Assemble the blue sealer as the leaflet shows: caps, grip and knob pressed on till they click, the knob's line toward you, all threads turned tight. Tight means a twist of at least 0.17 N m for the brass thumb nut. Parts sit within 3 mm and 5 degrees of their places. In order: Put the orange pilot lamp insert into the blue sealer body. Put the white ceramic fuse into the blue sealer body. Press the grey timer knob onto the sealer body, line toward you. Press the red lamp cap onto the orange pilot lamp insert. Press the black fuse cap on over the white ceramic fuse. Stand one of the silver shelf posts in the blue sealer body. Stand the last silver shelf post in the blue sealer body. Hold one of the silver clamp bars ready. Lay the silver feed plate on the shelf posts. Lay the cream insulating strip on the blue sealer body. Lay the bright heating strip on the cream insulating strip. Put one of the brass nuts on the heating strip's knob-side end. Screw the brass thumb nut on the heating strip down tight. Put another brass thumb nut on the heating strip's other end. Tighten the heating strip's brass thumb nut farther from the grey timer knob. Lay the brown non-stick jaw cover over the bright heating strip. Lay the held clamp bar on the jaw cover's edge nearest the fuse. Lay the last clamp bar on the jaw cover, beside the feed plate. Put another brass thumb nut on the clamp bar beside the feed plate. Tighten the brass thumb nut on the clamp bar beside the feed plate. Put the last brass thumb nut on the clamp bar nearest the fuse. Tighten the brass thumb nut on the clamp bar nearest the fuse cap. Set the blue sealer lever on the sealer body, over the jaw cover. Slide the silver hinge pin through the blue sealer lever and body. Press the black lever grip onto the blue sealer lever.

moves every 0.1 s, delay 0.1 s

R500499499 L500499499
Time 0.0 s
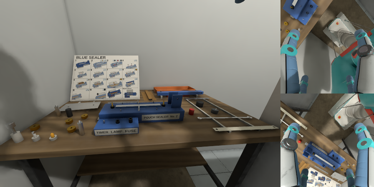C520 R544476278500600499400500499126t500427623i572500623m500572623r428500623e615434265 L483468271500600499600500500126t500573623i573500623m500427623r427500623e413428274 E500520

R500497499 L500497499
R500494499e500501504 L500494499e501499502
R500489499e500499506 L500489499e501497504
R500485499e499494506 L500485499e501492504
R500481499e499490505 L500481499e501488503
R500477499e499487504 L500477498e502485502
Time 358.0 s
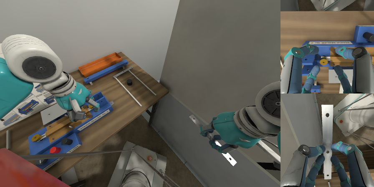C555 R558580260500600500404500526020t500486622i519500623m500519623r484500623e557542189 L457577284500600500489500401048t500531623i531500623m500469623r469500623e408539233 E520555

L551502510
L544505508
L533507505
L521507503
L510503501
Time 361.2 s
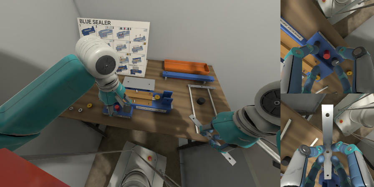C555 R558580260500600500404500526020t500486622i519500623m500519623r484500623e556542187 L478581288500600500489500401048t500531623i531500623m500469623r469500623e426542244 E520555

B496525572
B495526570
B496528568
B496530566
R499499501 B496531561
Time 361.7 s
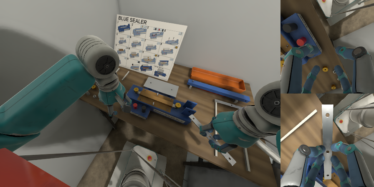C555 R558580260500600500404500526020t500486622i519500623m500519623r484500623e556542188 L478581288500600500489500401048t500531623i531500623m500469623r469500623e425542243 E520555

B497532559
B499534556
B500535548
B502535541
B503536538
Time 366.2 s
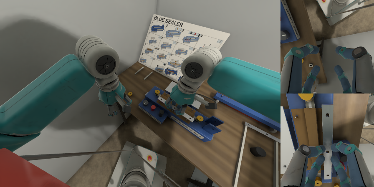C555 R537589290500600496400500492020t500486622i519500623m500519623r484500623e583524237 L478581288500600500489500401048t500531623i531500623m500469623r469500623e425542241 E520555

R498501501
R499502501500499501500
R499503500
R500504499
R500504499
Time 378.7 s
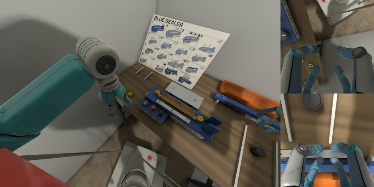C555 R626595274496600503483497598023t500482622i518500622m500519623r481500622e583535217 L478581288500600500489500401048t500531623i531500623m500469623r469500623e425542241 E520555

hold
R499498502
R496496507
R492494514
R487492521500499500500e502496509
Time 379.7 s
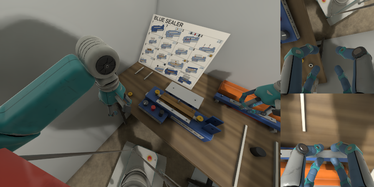C555 R613590293497600502480497598023t500482622i518500622m500519623r481500622e584531226 L478581288500600500489500401048t500531623i531500623m500469623r469500623e425542241 E520555

R453483541500498500500e498485525
R448484537500498500500e496485525
R444485533500498499500e494484524
R442487527e492485523
R441489521500499500500e491486520
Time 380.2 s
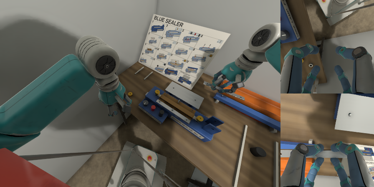C555 R585582313498600501476498597023t500482622i518500622m500519623r481500622e582523239 L478581288500600500489500401048t500531623i531500623m500469623r469500623e425542241 E520555

R442493514500499500500e491488517
R446497507e491489514
R450501500500501500500e493491510
R456504495500502499500e495494507
R463507491500503499500e498496505
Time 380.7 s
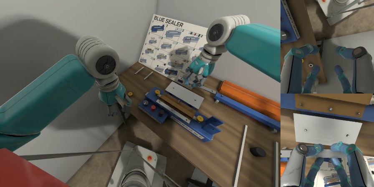C555 R554581317500600501477499597023t500482622i518500622m500519623r481500622e577516248 L478581288500600500489500401048t500531623i531500623m500469623r469500623e425542241 E520555

R469508488500503500500e501497503
R477510485500504500500t500509496i487499494m500486493r513499494e503497501
R483511485500505500500i487499494r513499494e505498500
R488511485500505500500i487499494r513499494e506498500
R493509486499504500500i487499494r513499494e507498500
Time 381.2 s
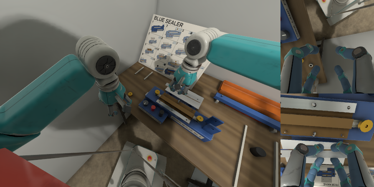C555 R543587310501600501485499599023t500482622i518500622m500518623r481500622e579515249 L478581288500600500489500401048t500531623i531500623m500469623r469500623e425542241 E520555

R496507488499503500500i487499494r513499494e507498500
R499506491500503500500i487499494r513499494e506498500
R500504494i487498494r513498494e505498500
R500501496500501500500i487498494r513498494e502499500
Ri487498494r513498494
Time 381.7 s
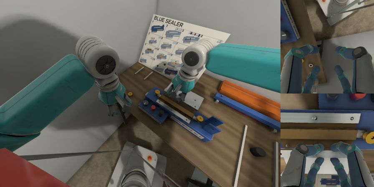C555 R542591306501600501489499599023t500482622i518500622m500518623r481500622e581514249 L478581288500600500489500401048t500531623i531500623m500469623r469500623e425542241 E520555

R500499499i487498494r513498494
Ri487498494r513498494
Ri487498494r513498494
Ri487498494r513498494
R499499499i487498494r513498494
R498500498500501500500i487498494r513498494
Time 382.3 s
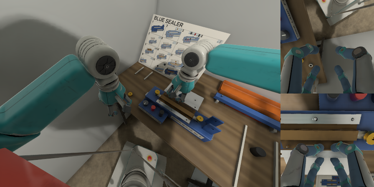C555 R542591306501600500489500599023t500482622i518500622m500518623r481500622e581514249 L478581288500600500489500401048t500531623i531500623m500469623r469500623e425542241 E520555

R499501498i487498494m500487494r513498494
R499502499500500499500i487498494r513498494
R499503499i487498494r513498494
R499503499i487498494r513498494
R500504499i487498494r513498494
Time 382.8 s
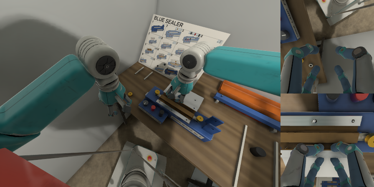C555 R541593305502600500490500599023t500482622i518500622m500519623r481500622e580515249 L478581288500600500489500401048t500531623i531500623m500469623r469500623e425542241 E520555

R501504500i487498494r513498494
R501505500i487498494r513498494
R500506500i487498494r512498495
R499506499i487498494r513498494
R499505498i488498495r513498494
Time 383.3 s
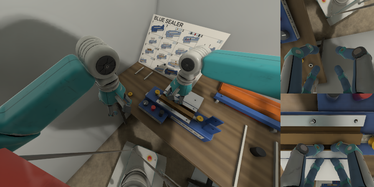C555 R541596305502600500490500599023t500482622i518500622m500519623r481500622e578515249 L478581288500600500489500401048t500531623i531500623m500469623r469500623e425542241 E520555

R500498499i489498495r513498494
R499497498i489498496m500486494r513498494
Ri488498495r513498494
Ri488498495r513498494
Ri488498495r513498494
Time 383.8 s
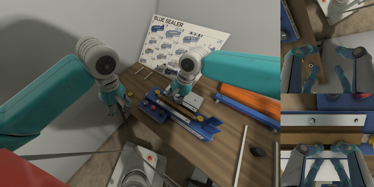C555 R542596305502600500490500600023t500482622i518500622m500519623r481500622e578515249 L478581288500600500489500401048t500531623i531500623m500469623r469500623e425542241 E520555

Ri488498495r513498494
R499499498i489498495m500487494r512498494
Rt500504499i495499498m500494498r506499498
R499498498t500499500i501500500m500501500r499500500
Rt500498500i502500500m500502500r498500500
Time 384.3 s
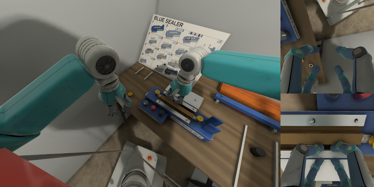C555 R542596305502600501490500600025t500481623i518500622m500520623r480500623e578515249 L478581288500600500489500401048t500531623i531500623m500469623r469500623e425542241 E520555

R499497498t500497500i503500500m500502500r498500500
hold
Rt500498500
Rt500497500i502500500m500500499
Ri503500500
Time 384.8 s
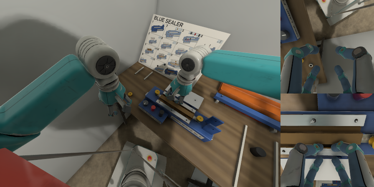C555 R542595305502600501490500599028t500480622i520500622m500522623r478500623e579515249 L478581288500600500489500401048t500531623i531500623m500469623r469500623e425542241 E520555

Rt500496501i503500501
R499492498i503500501
R498483498t500496501
R499472499
R501463500m500501501r499500500
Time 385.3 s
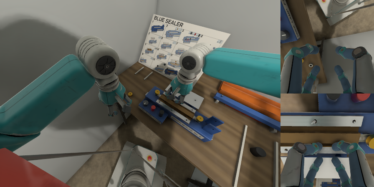C555 R541591305502600500490500599032t500477623i522500622m500522622r478500623e582514249 L478581288500600500489500401048t500531623i531500623m500469623r469500623e425542241 E520555

R501463500
R500469500
R500480500i501500501r499500500
hold
hold
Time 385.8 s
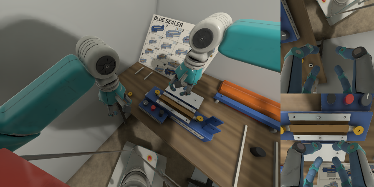C555 R541576305502600501490500599034t500476623i523500623m500523623r477500623e587511250 L478581288500600500489500401048t500531623i531500623m500469623r469500623e425542241 E520555

hold
hold
B500500498
B500500491
B500500477
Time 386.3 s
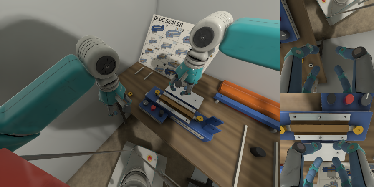C555 R542576305502600500490500599034t500476623i524500623m500523623r477500623e587511250 L478581288500600500489500401048t500531623i531500623m500469623r469500623e425542241 E520555

B500500461
R501498498 B500499449
L501499500 B500497440
R501499500 B500496432
L501499500 B501495426
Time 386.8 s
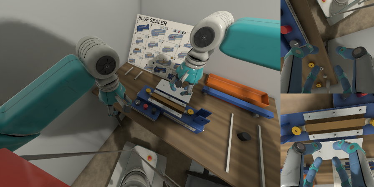C555 R542576305502600500490500599034t500476623i524500623m500523623r477500623e587511250 L478581289500600500489500401048t500531623i531500623m500469623r469500623e425542242 E520555

R500499499 B501493425
B501491428
B500489433
B500487443
B500485454
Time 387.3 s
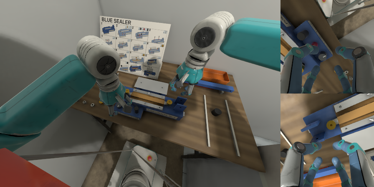C555 R542576305502600500490500599034t500476623i524500623m500523623r477500623e588511248 L478581288500600500489500401048t500531623i531500623m500469623r469500623e426542243 E520555

B499483465
B499482478
hold
R499498499
hold
